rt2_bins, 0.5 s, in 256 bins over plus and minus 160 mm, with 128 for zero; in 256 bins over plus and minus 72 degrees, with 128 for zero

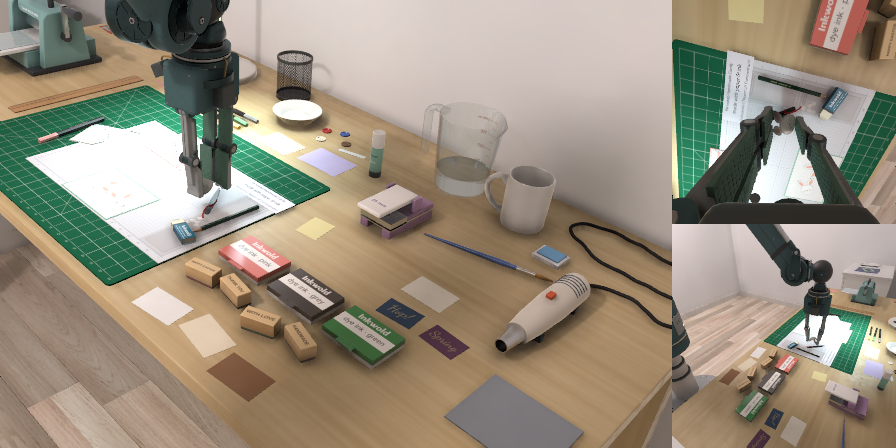R 837 -376 60, 0 0 -100, -84 54 0, 39. Camera -236 -551 663, 84 -4 -54, 0 -100 7

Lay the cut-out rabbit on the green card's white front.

0 142 217 125 128 128 114 195
